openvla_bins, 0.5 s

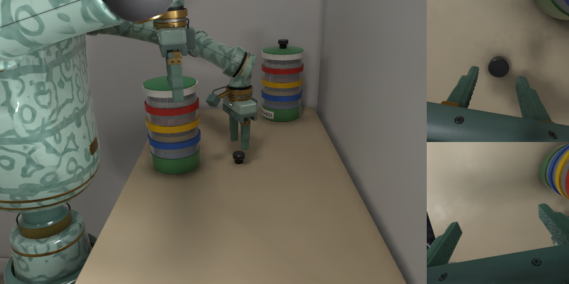R -77 -111 824, 4 92 40, -17 -38 91, 110. L 70 -3 1098, 3 91 40, -39 -36 85, 54. Base. Camera 1324, -4 -92 -40

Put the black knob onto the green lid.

128 128 128 128 128 128 254 128 155 141 128 128 128 124 128 128 128
